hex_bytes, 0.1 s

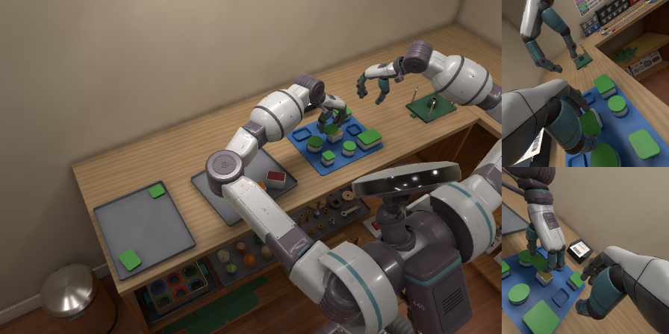R 450 1048 1250, 0 100 -1, -72 0 69, 44, tips 21 26 153, 34 90 155, 9 90 154. L 298 1140 1187, 0 100 -1, -84 0 -54, 55, tips 22 -19 153, 34 -95 154, 9 -94 155. Base. Camera 1248, -1 76 65, 100 1 0

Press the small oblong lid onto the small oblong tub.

73C79B7FC7FD8027C6A1C8008008008008008008008008007F0781817801808819A8A800800800800800800800800800800800800
